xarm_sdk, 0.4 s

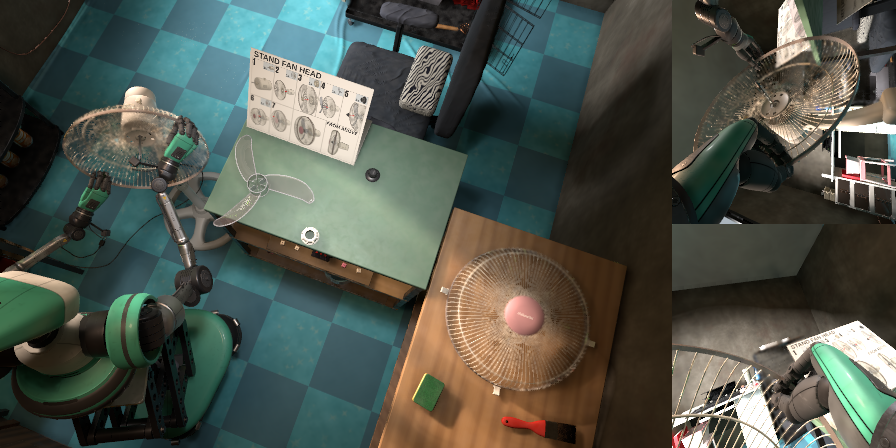R 742 -296 975, 98 -3 -18, 9 -81 57, 0, tips 16 33 124, 19 47 124, 5 47 123, -12 49 121, -28 51 110. L 678 64 732, 97 -3 -23, -11 81 -57, 0, tips 14 -41 124, 18 -53 124, 5 -58 123, -12 -57 120, -27 -56 108. Base. Camera -28 -721 2259, 28 -3 -96, -10 -100 0
right.set_servo_cartesian([741.6, -296.0, 975.3, 107.7, -52.9, 74.1])
right.set_gripper_position(0)
right.move_thumb(15.7, 32.6, 123.8)
right.move_index(19.0, 47.2, 124.5)
right.move_middle(5.3, 47.4, 122.7)
right.move_ring(-12.0, 48.6, 121.2)
right.move_little(-27.7, 50.8, 109.5)
left.set_servo_cartesian([677.9, 64.3, 731.8, -111.8, 52.0, -109.3])
left.set_gripper_position(0)
left.move_thumb(14.3, -41.2, 123.8)
left.move_index(18.4, -53.3, 124.4)
left.move_middle(4.8, -58.3, 123.3)
left.move_ring(-11.8, -56.6, 120.4)
left.move_little(-26.7, -56.1, 108.4)
base.move(0.0, 0.0, 0.0)

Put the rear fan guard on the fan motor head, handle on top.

right.set_servo_cartesian([747.3, -295.8, 974.2, 107.3, -53.7, 73.4])
right.move_thumb(21.6, 63.8, 110.7)
right.move_index(19.5, 35.6, 119.6)
right.move_middle(5.0, 42.0, 119.6)
right.move_ring(-11.9, 46.4, 119.6)
right.move_little(-25.9, 45.7, 107.2)
left.set_servo_cartesian([683.5, 64.9, 732.5, -112.2, 51.7, -109.3])
left.move_thumb(20.6, -72.1, 107.7)
left.move_index(19.4, -38.3, 118.4)
left.move_middle(4.8, -58.0, 123.9)
left.move_ring(-11.5, -54.2, 119.8)
left.move_little(-26.8, -56.0, 108.3)
base.move(0.1, 0.1, 0.0)
